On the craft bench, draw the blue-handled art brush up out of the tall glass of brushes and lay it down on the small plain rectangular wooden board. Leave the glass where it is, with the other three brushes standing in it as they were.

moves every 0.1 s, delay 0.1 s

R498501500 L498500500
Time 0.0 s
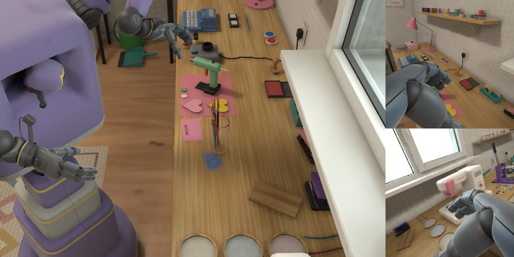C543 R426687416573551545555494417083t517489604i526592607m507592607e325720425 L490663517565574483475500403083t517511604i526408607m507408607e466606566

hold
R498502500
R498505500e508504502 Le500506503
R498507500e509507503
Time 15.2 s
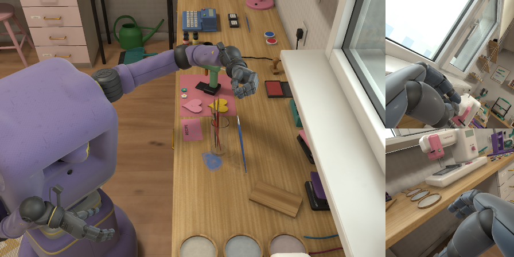C543 R428753414572551547555498417083t517489604i526592607m507592607e332787430 L531668458458519411414525545000t517465603i526457605m507457605e489701557

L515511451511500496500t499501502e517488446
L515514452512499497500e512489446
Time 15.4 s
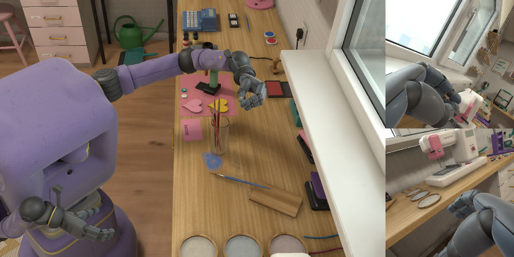C543 R428753414572551547555498417083t517489604i526592607m507592607e332787430 L535670447458527413416523548000t517466604i526456606m507456606e493698546

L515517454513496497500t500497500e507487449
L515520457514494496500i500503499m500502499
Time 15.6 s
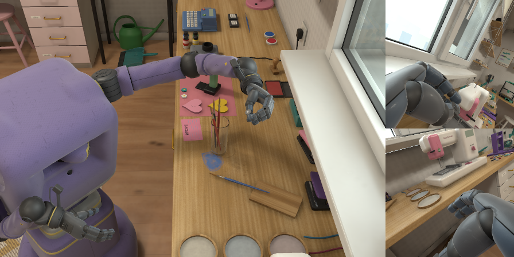C543 R428753414572551547555498417083t517489604i526592607m507592607e332787430 L539673436459536416416520550000t517467605i526455607m507455607e494695536

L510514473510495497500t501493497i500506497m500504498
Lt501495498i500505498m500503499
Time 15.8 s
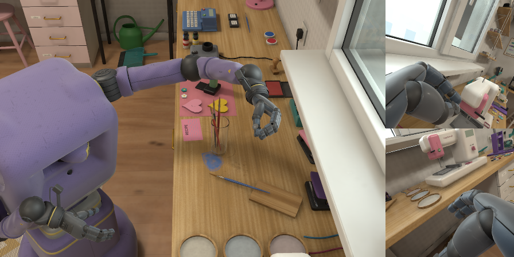C543 R428753414572551547555498417083t517489604i526592607m507592607e332787430 L543678428464545418414518548000t517465605i526456607m507456607e494693528

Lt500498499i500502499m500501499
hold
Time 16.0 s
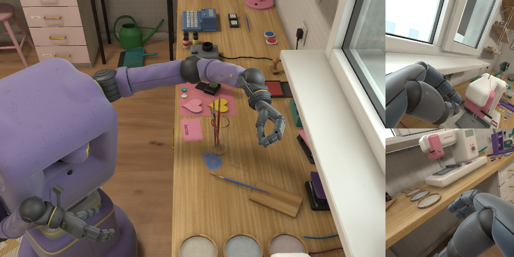C543 R428753414572551547555498417083t517489604i526592607m507592607e332787430 L543678427465546419414517547000t517465605i526457606m507457606e494692528

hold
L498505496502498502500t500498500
